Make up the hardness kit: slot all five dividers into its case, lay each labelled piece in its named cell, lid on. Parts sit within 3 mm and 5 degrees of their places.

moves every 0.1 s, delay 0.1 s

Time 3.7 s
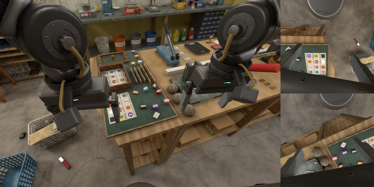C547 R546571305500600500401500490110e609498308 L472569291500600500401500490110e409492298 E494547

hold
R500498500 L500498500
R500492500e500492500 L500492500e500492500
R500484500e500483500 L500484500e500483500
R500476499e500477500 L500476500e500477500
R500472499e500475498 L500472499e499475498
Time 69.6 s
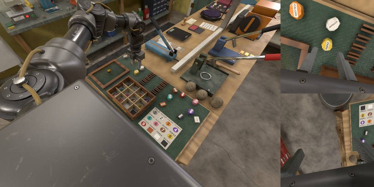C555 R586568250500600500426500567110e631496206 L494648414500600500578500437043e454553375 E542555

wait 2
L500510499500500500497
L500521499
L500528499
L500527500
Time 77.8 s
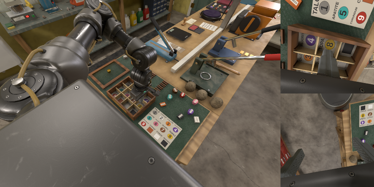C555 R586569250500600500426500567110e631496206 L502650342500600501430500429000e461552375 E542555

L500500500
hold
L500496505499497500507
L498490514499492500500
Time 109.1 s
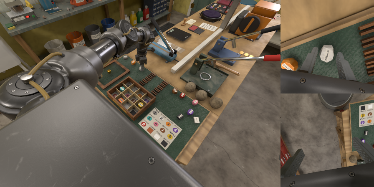C555 R587570250500600501426500567110e632496206 L504664425500600500520500402042e483568370 E542555

L500499500500500500496
L500500500500500500497
hold
L500500500500500500497
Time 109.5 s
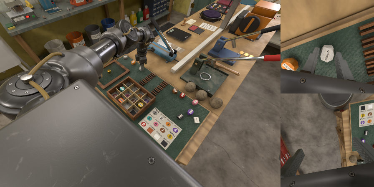C555 R586570250500600501426500567110e631496206 L504664425500600500520500402036e483568370 E542555

hold
L500500500500500500497
hold
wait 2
L500486500500500500490
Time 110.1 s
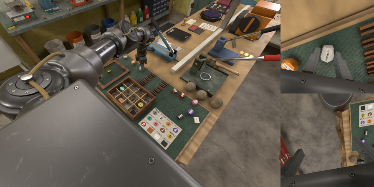C555 R586570250500600501426500567110e631496206 L504664425500600500520500402032e483569369 E542555

L499471498500498500490
L497458491500487500490
L494456479500475500500
L492467466500462500500
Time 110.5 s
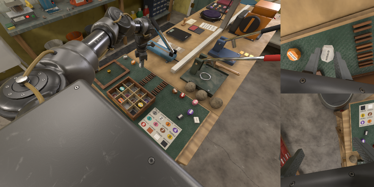C555 R586570250500600500426500567110e631496206 L503652422500600501531501405031e476559373 E542555

L490484457499453500500
L489496455499448500500
L490500458499448500500e463504499
L491501459499447500500e470500498
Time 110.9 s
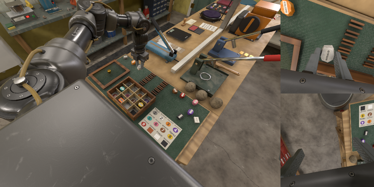C555 R587570250500600501426500567110e632496206 L500645406500600501582501443031e455553375 E542555

L491501458499447500500e473500497
L490500457500448500500e475504497
L490501457500448500500e479504497
L489504455499448500500e482499497
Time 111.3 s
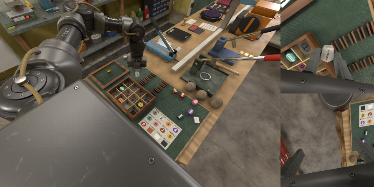C555 R586569250500600500426500567110e631496206 L496645389500600501599500514031e443553374 E542555

L489509456499451500500e485502497
L492517466499462500500e493509498
L496521481499476500500
L499516493499489500500
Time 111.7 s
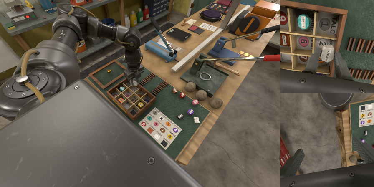C555 R587570250500600501426500567110e632496206 L492650374500600500574500567031e437555373 E542555

L499507498
hold
hold
hold
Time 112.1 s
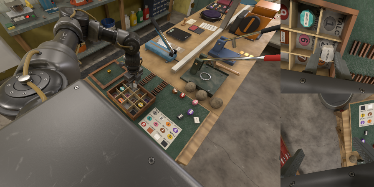C555 R586570250500600500426500567110e631496206 L492653373500600500570501572031e437558373 E542555

L500503500
L500508500500501500500
L500513500
L500514500
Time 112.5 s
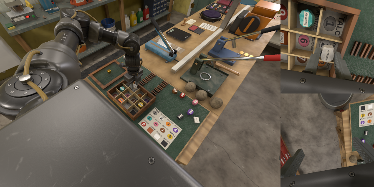C555 R586570250500600501426500567110e631496206 L491655373500600499570501571031e438559373 E542555

L500513499
L500511499
L500508500
L500505500
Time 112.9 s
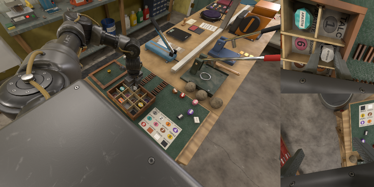C555 R586570250500600501426500567110e631496206 L492661373500600499570501571031e439562373 E542555

hold
hold
L500500500500500500510
L500500500500500500503
hold
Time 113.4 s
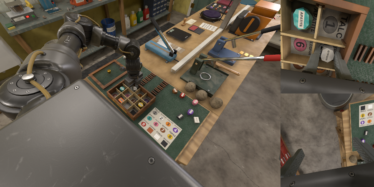C555 R586570250500600501426500567110e631496206 L492662373500600499570500571031e439562373 E542555

hold
hold
hold
hold
hold
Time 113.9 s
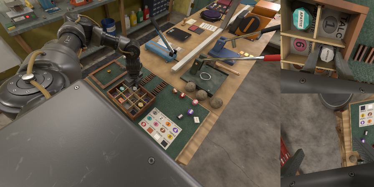C555 R586570250500600501426500567110e631496206 L492662373500600500570500571036e439562373 E542555

hold
hold
L500494500
L500487500
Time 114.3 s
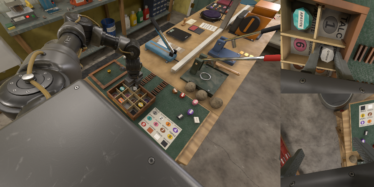C555 R586570250500600500426500567110e631496206 L492662373500600499570501571034e439563373 E542555

L501477500
L505472499500501500500
L523472499500504500500
L543478499500507500503
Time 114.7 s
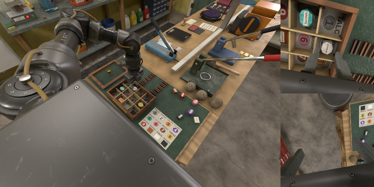C555 R587569250500600501426500567110e632496206 L493652373500600500571500570034e438559373 E542555

L557488498500510500500e554492506
L562497498500511500504e563490503
L564501498500513500500e568490499
L563502498501513500500
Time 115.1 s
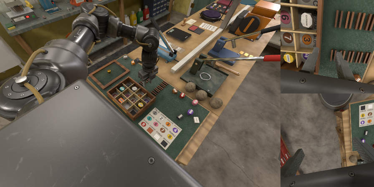C555 R586570250500600500426500567110e631497206 L516649372500600499580500560038e457555375 E542555

L561502497501513500500
L561501497500512500503
L561502498500511500500
L559502498500509499500
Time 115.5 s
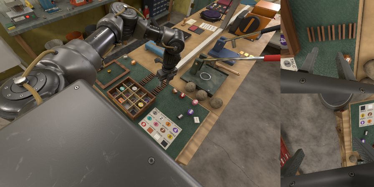C555 R587570250500600501426500567110e632496206 L541649372499600499590501544041e484554371 E542555

L548501498501507499500
L533501499501505499500
L517500500
hold
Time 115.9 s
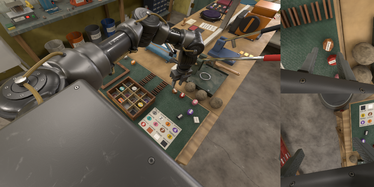C555 R586570250500600501426500567110e631496206 L559650371500600500593500535041e503556363 E542555

L499500501500500500500
hold
L500500500
hold
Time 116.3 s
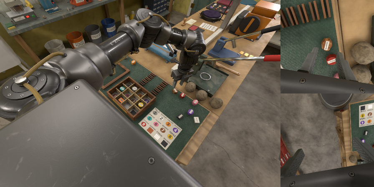C555 R587570250500600500426500567110e632496206 L560650371500600500594500535041e505556362 E542555

L500505499
L499515499
L499524499
L499529500
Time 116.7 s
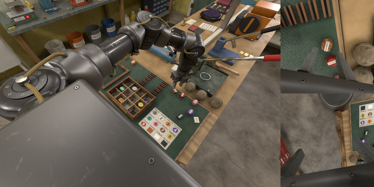C555 R586570250500600501426500567110e631496206 L560654371500600500594500535041e505558362 E542555

L500526500
L500521499
L500512499
hold
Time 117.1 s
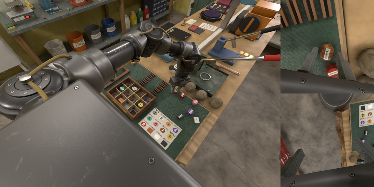C555 R586570250500600500426500567110e631496206 L560663371500600500594500535041e507565359 E542555

hold
L500500500
hold
L500500500500500500497
L500500500500500500496
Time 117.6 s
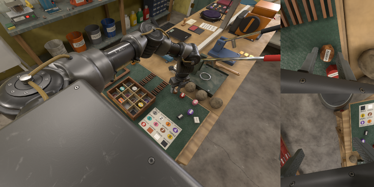C555 R586570250500600501426500567110e631496206 L560664371500600500594500535041e507566359 E542555

hold
L500500500500500500497
hold
L500500499500500500497
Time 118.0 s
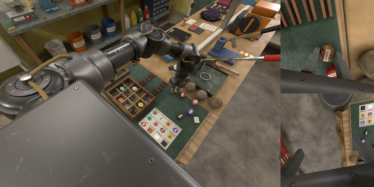C555 R586570250500600501426500567110e631496206 L560664371500600500594500535034e507566359 E542555

hold
hold
hold
hold
L500485500500500500490
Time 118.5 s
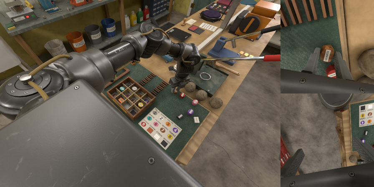C555 R586570250500600501426500567110e631496206 L560664371500600500594500535032e507566359 E542555

L498469500500502500490
L487455498500514500490e480462516
L473456493500529500500
L460470490500542500500
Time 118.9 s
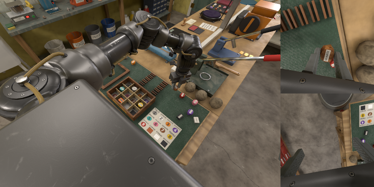C555 R586570250500600500426500567110e631497206 L556651370500600500597500523031e503558362 E542555

L451487487500550501500
L449498487499554501500
L453500488499555501500
L455501488499555501500e465488510
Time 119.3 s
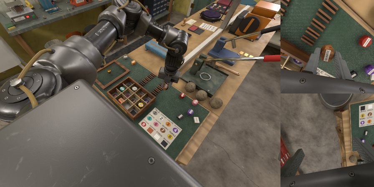C555 R587570250500600501426500567110e632497206 L538646365500600500589500454031e487548370 E542555

L457500488500555500500e468488507
L456500488500555500500e468487506
L456499488500554500500e464495506
L455500488499555500500e460504505
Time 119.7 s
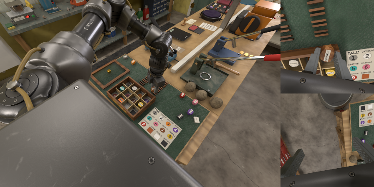C555 R586570250500600501426500567110e631497206 L520646360500600501532501405031e473542374 E542555

L453501488499556501500e457507504
L450503487500555501500e453512502
L450507487500551500500
L461516489500539500500
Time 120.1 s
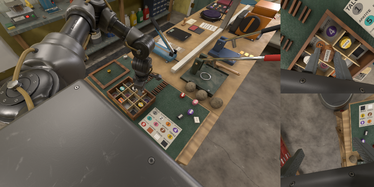C555 R586569250500600500426500567110e631496206 L500646355500600500456500410031e455544375 E542555

L478522494500524500500
L492517497500512501500
L499507500
hold
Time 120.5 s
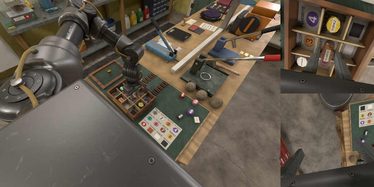C555 R587569250500600501426500567110e632496206 L492653352500600500430500428031e446551375 E542555

hold
hold
hold
L500504500504500495500
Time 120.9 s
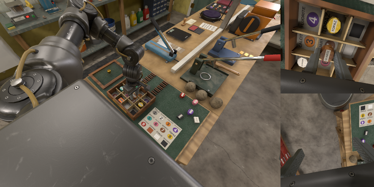C555 R587569250500600501426500567110e632496206 L492653353500600500430500428031e446551375 E542555

L500509501508500491500
L499510500507500493500
L499508500
L499505499501500499500
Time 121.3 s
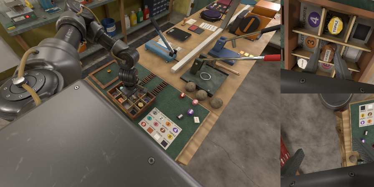C555 R587569250500600500426500567110e632496206 L492656353508599508431512429031e442554374 E542555

L499503498
L499503498499500501500e497507499
L500504499498500502500e498508500
L500505500496500504500
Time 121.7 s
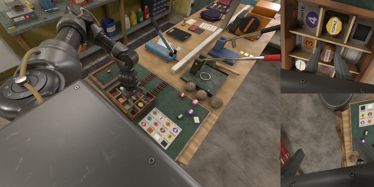C555 R586570250500600501426500567110e631496206 L491658352507599508431511429031e441556374 E542555

L500507500494500506500
L500508500495500505500
L501507500497500503500
L500504500
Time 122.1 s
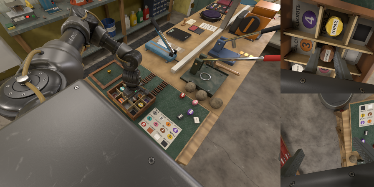C555 R586570250500600500426500567110e631496206 L491662352501600501430502428031e444558374 E542555

hold
L499500500500500500500
hold
hold
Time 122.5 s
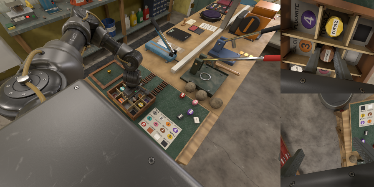C555 R587570250500600501426500567110e632496206 L492662352501600500430501428031e445559374 E542555

L500500500500500500510
L501500500500500500503
hold
hold
hold
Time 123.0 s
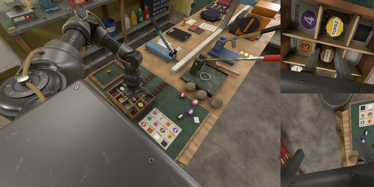C555 R586570250500600501426500567110e632496206 L492662352500600500430500428034e445559374 E542555

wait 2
L500498500
L500495500
L499493500
L500493500
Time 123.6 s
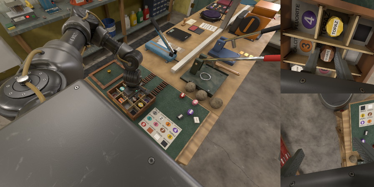C555 R586570250500600500426500567110e632496206 L492661352500600500430500428034e445558374 E542555

hold
L500498499500500500495
hold
hold
